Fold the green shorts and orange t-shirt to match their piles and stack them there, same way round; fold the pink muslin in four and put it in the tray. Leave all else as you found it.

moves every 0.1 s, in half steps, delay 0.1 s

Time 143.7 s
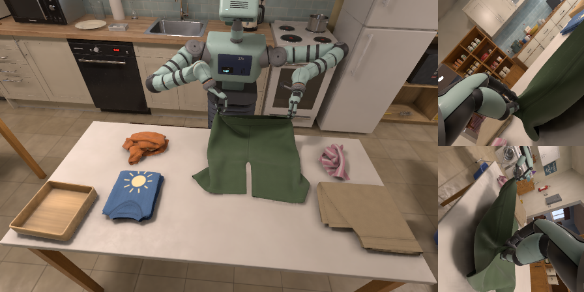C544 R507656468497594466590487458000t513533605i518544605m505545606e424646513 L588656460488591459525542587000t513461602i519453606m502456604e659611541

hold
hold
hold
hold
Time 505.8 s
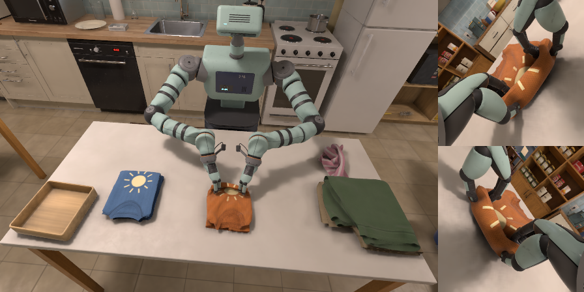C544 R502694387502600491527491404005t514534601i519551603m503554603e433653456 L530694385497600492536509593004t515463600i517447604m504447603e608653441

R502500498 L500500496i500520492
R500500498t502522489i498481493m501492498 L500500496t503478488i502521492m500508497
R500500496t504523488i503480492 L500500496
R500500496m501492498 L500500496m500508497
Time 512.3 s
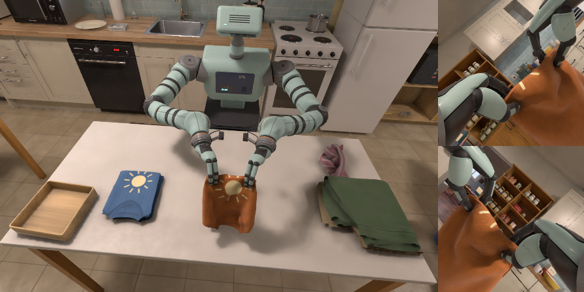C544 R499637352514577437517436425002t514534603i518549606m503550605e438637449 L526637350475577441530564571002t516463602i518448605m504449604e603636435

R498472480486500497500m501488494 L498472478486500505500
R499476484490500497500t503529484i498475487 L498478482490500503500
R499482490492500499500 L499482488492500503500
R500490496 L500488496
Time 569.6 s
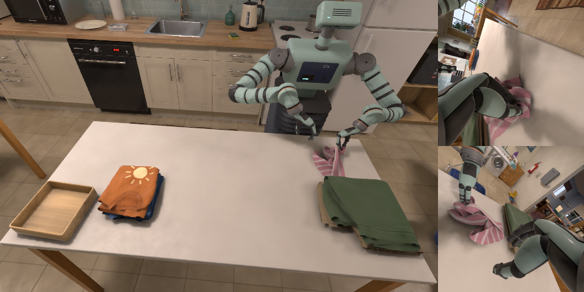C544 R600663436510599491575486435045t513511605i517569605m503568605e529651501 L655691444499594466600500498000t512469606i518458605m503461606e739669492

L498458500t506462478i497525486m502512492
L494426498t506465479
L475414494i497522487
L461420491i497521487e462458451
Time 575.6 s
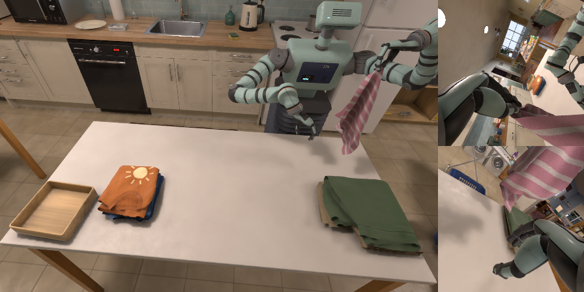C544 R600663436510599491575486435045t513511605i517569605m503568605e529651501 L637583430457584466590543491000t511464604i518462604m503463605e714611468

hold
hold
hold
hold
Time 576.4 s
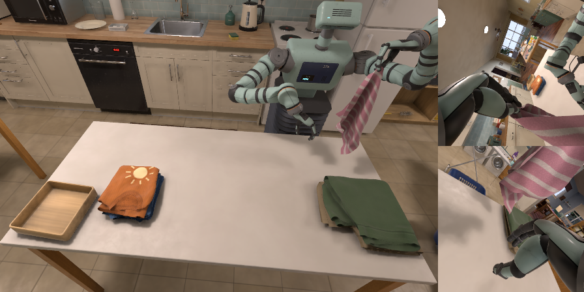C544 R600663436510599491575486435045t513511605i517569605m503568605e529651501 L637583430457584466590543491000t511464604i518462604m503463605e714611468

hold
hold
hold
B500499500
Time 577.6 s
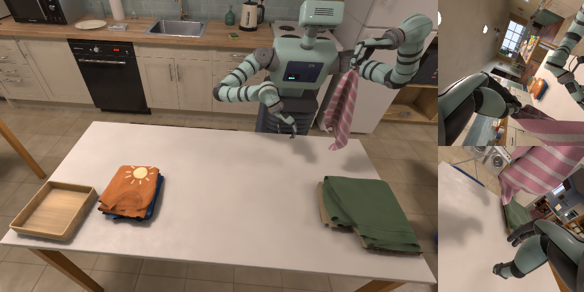C544 R574663438510599491574486434045t513511605i517569605m503568605e503651504 L612583432457584467590542491000t511464604i518462604m503463605e688611470

B499437499
R498496504 B499434499
B499432498
B499431498
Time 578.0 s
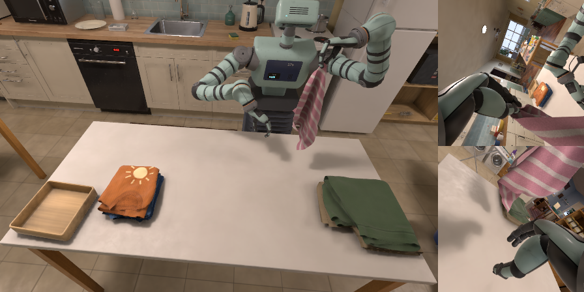C544 R545663441510599491574486434045t513511605i517569605m503568605e474651507 L582583435457584467590542490000t511464604i518462604m503463605e659611473

B499431499
B499434499
B500437498
B500440498
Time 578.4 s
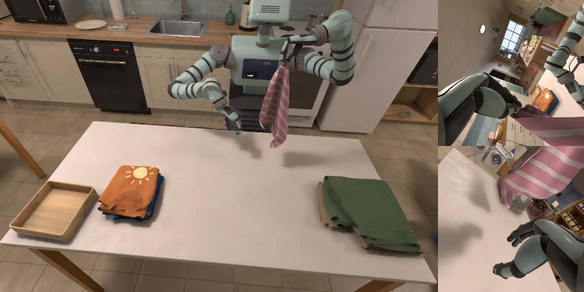C544 R515663444511599491574486434045t513511605i517569605m503568605e445651510 L552583438457584467590542490000t511464604i518462604m503463605e629611475

B499446499
B499452499
B499460499
B500468500
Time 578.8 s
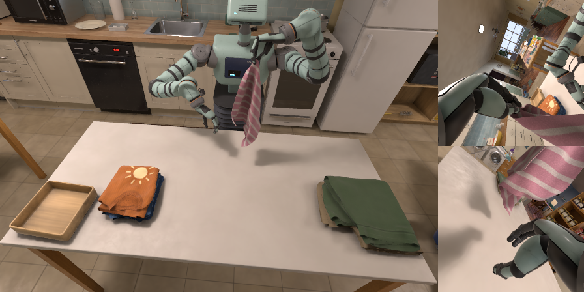C544 R493663446511599490573486434045t513511605i517569605m503568605e423651512 L530583440457584467590542490000t511464604i518462604m503463605e608611477

B500476500
B500485500
hold
hold
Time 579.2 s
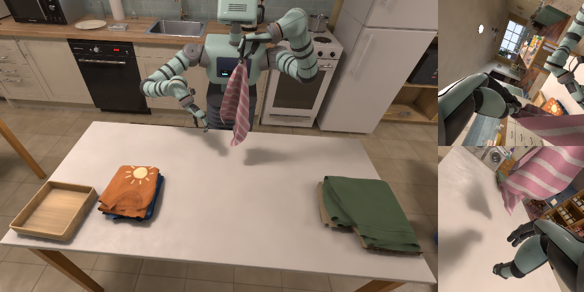C544 R485663447511599491573486434045t513511605i517569605m503568605e416651513 L523583441457584467590542490000t511464604i518462604m503463605e601611478

hold
B500500500
hold
hold
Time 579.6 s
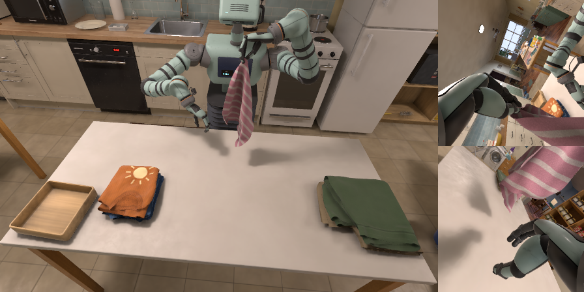C544 R486663447510599491573486434045t513511605i517569605m503568605e416651513 L524583441457584467590542490000t511464604i518462604m503463605e601611478

E500499
E500484
E500457
E500429
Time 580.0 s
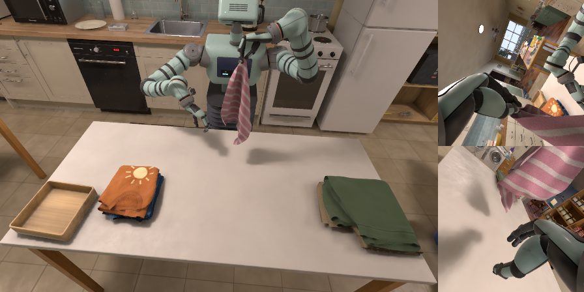C544 R486663447510599491573486434045t513511605i517569605m503568605e416651513 L524583441457584467590542490000t511464604i518462604m503463605e601611478

E500415
E500424
E500451
hold
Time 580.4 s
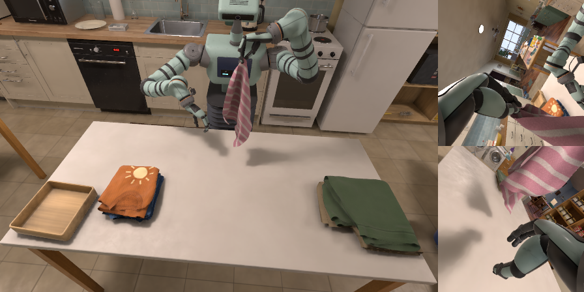C544 R486663447510599491573486434045t513511605i517569605m503568605e416651513 L524583441457584467590542490000t511464604i518462604m503463605e601611478

hold
hold
hold
hold
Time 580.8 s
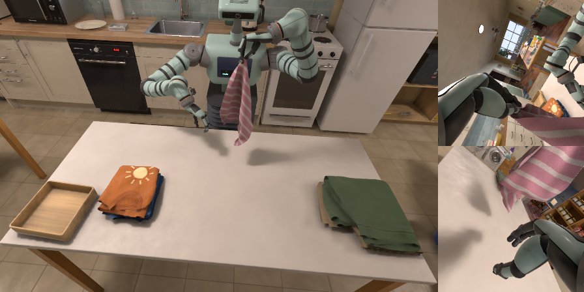C544 R486663447510599491573486434045t513511605i517569605m503568605e416651513 L524583441457584467590542490000t511464604i518462604m503463605e601611478

hold
hold
hold
hold
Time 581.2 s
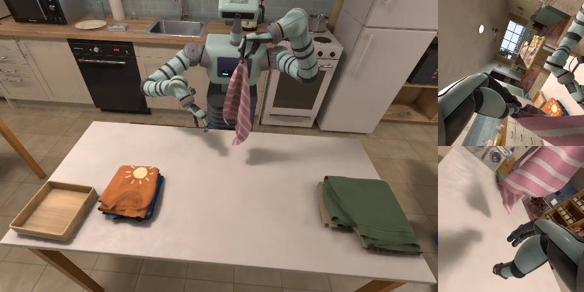C544 R486663447510599491573486434045t513511605i517569605m503568605e416651513 L524583441457584467590542490000t511464604i518462604m503463605e601611478

hold
hold
hold
hold
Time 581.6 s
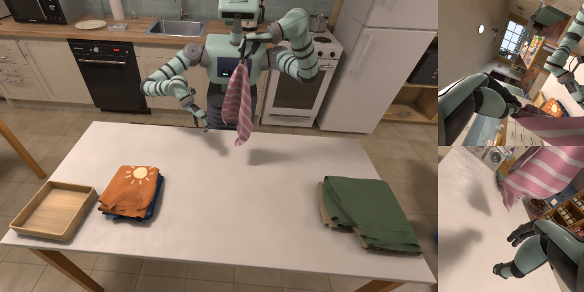C544 R486663447510599491573486434045t513511605i517569605m503568605e416651513 L524583441457584467590542490000t511464604i518462604m503463605e601611478

hold
hold
hold
hold
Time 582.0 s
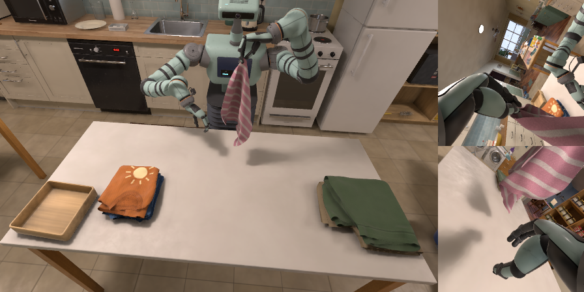C544 R486663447510599491573486434045t513511605i517569605m503568605e416651513 L524583441457584467590542490000t511464604i518462604m503463605e601611478

hold
hold
hold
hold
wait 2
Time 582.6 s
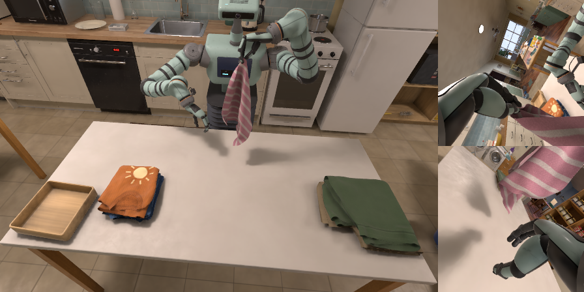C544 R486663447510599491573486434045t513511605i517569605m503568605e416651513 L524583441457584467590542490000t511464604i518462604m503463605e601611478

hold
hold
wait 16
R503494506496496500500t500504500i500495500m500495500
R503492510492490499500t501510499m500497500
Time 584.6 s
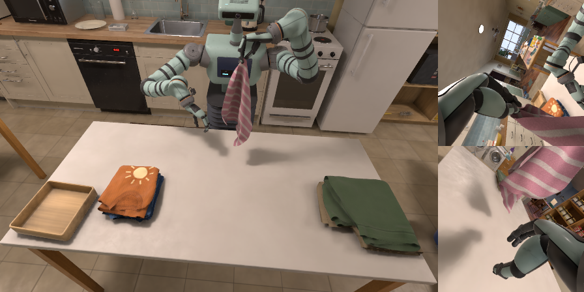C544 R486663447510599490574485435044t513511605i517568605m503568605e416651513 L524583441457584467590542490000t511464604i518462604m503463605e601611478

R503488516490484499500t500503500i500498500
R506486520486480499500t500505500i500497500m500498500
R506484522484478499500t499498500i500499500
R508482523482474500500
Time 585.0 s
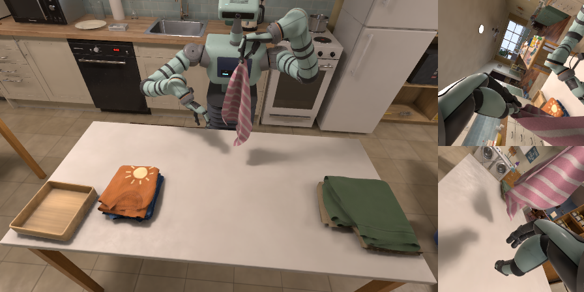C544 R487660450513597481583479448034t513517605i517563605m503564605e415653516 L524583441457584467590542490000t511464604i518462604m503463605e601611478

R508480523482474498500t500498500
R508482521482474498500
R510482519482474500500
R510482519482472500500
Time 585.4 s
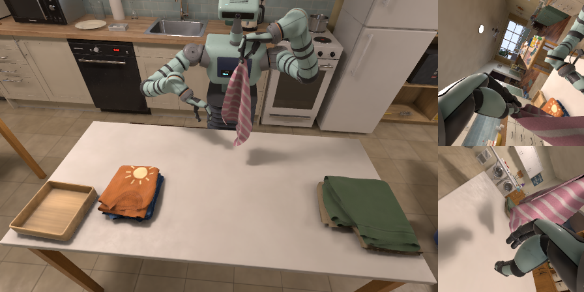C544 R489657454519594471591472469036t513515604i517563605m503563605e414656518 L524583441457584467590542490000t511464604i518462604m503463605e601611478

R510480519482472498500
R510480519482474498500
R512480517482474500500
R511480515482474500500
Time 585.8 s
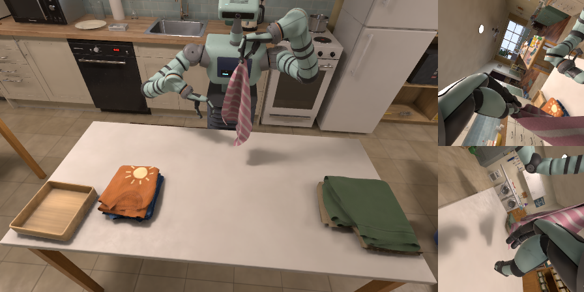C544 R491653458527589462594468492036t513515604i517563605m503563605e415658519 L524583441457584467590542490000t511464604i518462604m503463605e601611478

R511480513482474498500e515518493
R511480511482474498500
R511480511482474500500
R511480511480472500500
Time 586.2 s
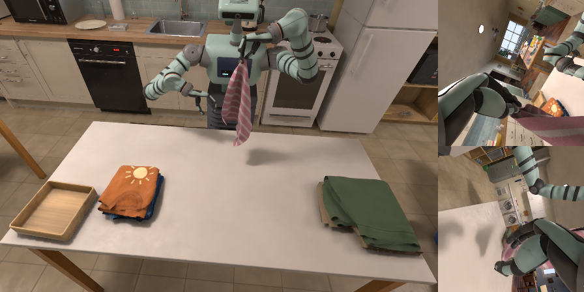C544 R494649460536582456593468516036t513515604i517563605m503563605e417660517 L524583441457584467590542490000t511464604i518462604m503463605e600611478

R511480509480474498500
R512480505480476498500
R512478505476482498500
R513476507472488497500
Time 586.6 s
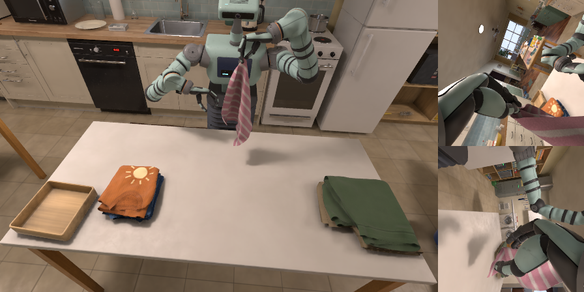C544 R496644461545574450588471537036t513515604i517563605m503563605e420662515 L524583441457584467590542490000t511464604i518462604m503463605e601611478

R513476507470490497500
R512474505470490497500
R512472505470490497500
R512472505470492497500
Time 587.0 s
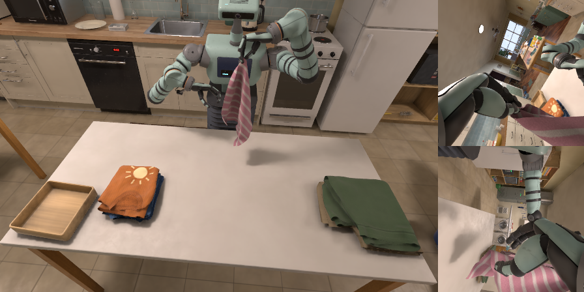C544 R499639461551559438584479550036t513515604i517563605m503563605e423664514 L524583441457584467590542490000t511464604i518462604m503463605e601611478

R516474505469492495500
R516474505469490495500e529522491
R518478504470490497500
R520482504470490497500
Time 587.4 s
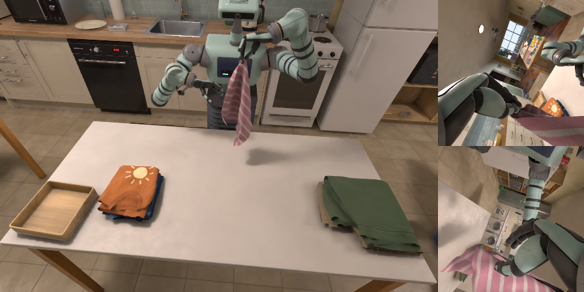C544 R503633461558542430580489560036t513515604i517563605m503563605e428668513 L524583441457584467590542490000t511464604i518462604m503463605e601611478

R522488502469490495500
R524492500470492497500
R527498491480496498500
R530506481
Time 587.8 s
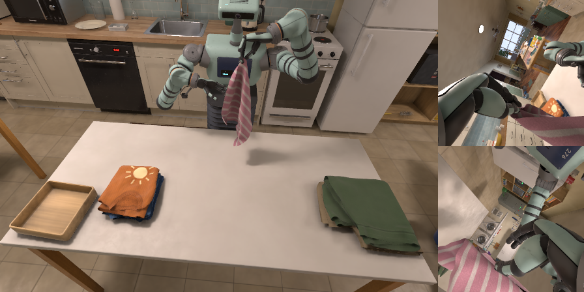C544 R508632460563526427576500565036t513515604i517563605m503563605e435673512 L524583441457584467590542490000t511464604i518462604m503463605e601611478

R530508479
R522506482
R511502491500500500500
R504498500
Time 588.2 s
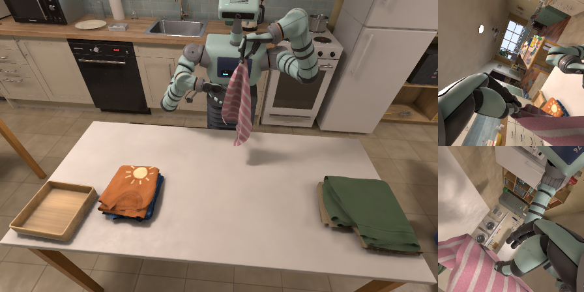C544 R513634456563526427576500565036t513515604i517563605m503563605e439673509 L524583441457584467590542490000t511464604i518462604m503463605e601611478

hold
hold
R510500497
R519502492
R523504490
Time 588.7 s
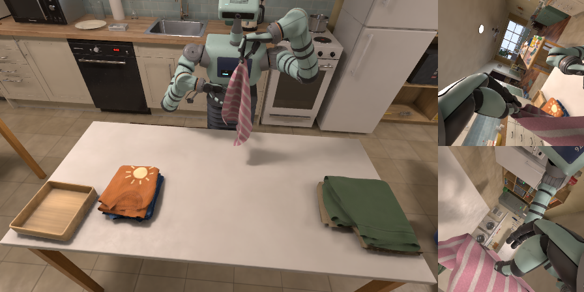C544 R514634455563526427576500565036t513515604i517563605m503563605e441674509 L524583441457584467590542490000t511464604i518462604m503463605e601611478

R525504490e527504491
R521502490e527504491
R517502490
R515502491
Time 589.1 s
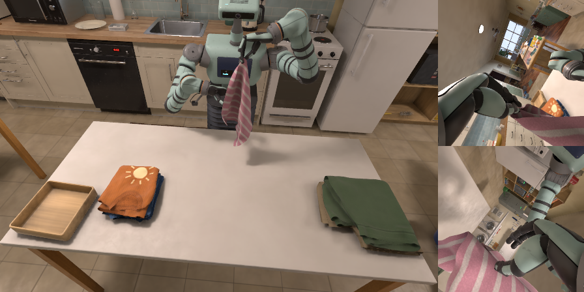C544 R519635452563526427576500565036t513515604i517563605m503563605e446674507 L524583441457584467590542490000t511464604i518462604m503463605e601611478

R515502493
R510500495
hold
hold
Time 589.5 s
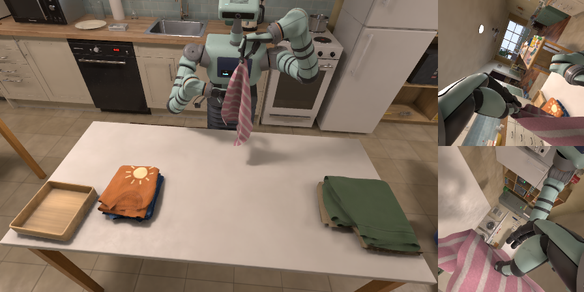C544 R522636450563526427576500565036t513515604i517563605m503563605e448674506 L524583441457584467590542490000t511464604i518462604m503463605e601611478

hold
hold
hold
hold
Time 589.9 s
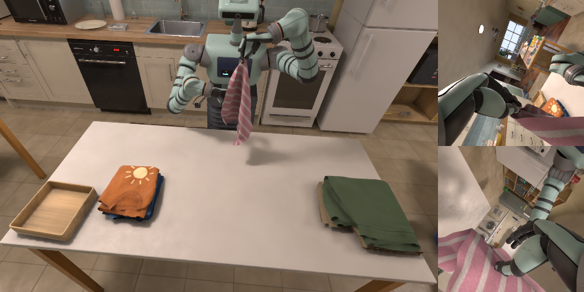C544 R522636450563526427576500565035t513515604i517563605m503563605e448674506 L524583441457584467590542490000t511464604i518462604m503463605e601611478

Rt500502500i500498500m500498500
Rt500507499i500496499
R498498502t500502500i500498500
Rt500508499i500495500m500497500
Rt501516496i500489498m500494498
R500496502t500502500i500498500m500499500
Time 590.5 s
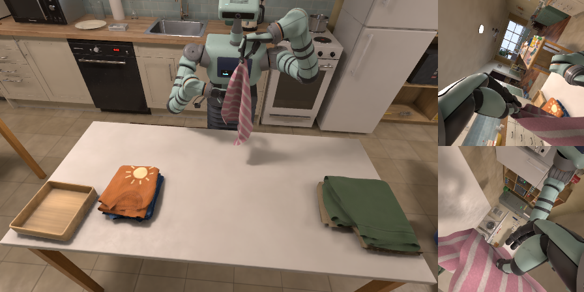C544 R522636450563526427576500565021t513524603i517557605m503559605e448674506 L524583441457584467590542490000t511464604i518462604m503463605e601611478

Rt501509498i500494498m500496499
R498496500t499495502i500502501m500498501
Rt500501500i500498500m500499500
Rt499495502i500503502m500500501
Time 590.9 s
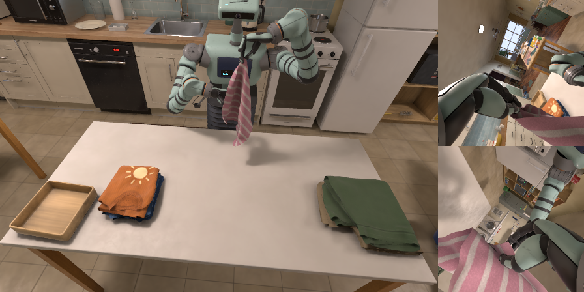C544 R521636450563526427576500565016t513527603i517554605m503556605e447674506 L524583441457584467590542490000t511464604i518462604m503463605e601611478

Rt500502500i500499500m500499500
Rt501513497i500492498m500495499
R498498502t500502500i500496500m500496500
R498498500t500501501i500497501m500496501
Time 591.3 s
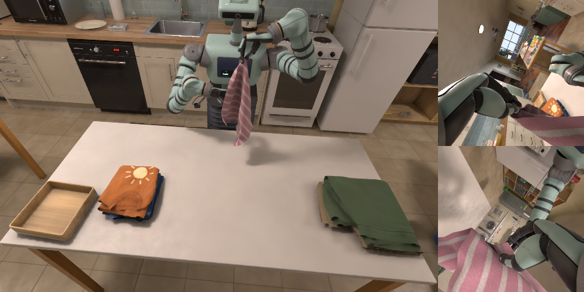C544 R521636450563526427576500565006t513533603i517550604m503553604e447674506 L524583441457584467590542490000t511464604i518462604m503463605e601611478

Rt499498502i500499501m500497501
Rt500501501i500496500m500495500
Rt500504500i500495500m500494500
Rt500505500i500495500m500495500
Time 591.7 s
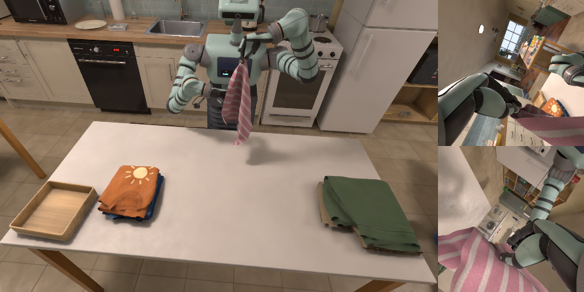C544 R521636450563526427576500565004t513531604i517547605m503548605e447674506 L524583441457584467590542490000t511464604i518462604m503463605e601611478

Ri500495500m500495500
Rt500504500i500494499m500494499
Rt500506500i500494499m500494500
R498496502i500493498m500494499
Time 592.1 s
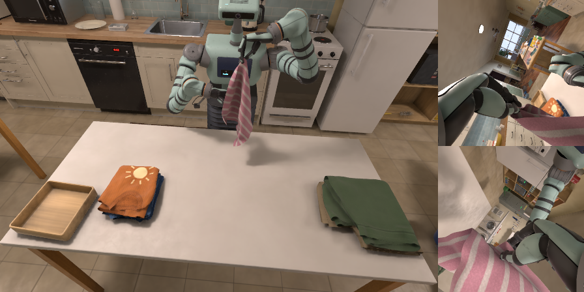C544 R521636450563526427576500565000t513533606i518545606m503543606e447674506 L524583441457584467590542490000t511464604i518462604m503463605e601611478

Rt500509497m501497498
R498496500t502524490i498483492m501490495
Rt505538482i496476488m502486493
R500498502t506541478i496474485m502485492
